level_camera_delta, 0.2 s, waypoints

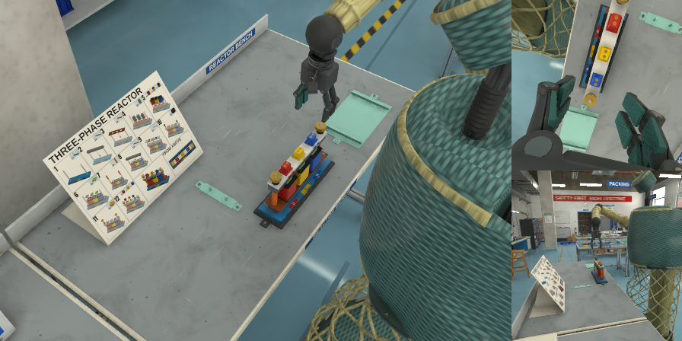R 161 969 1022, 0 100 0, -82 0 58, 70. Base. Camera 1253, 0 77 64, 100 0 0

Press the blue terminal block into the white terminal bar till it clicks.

done
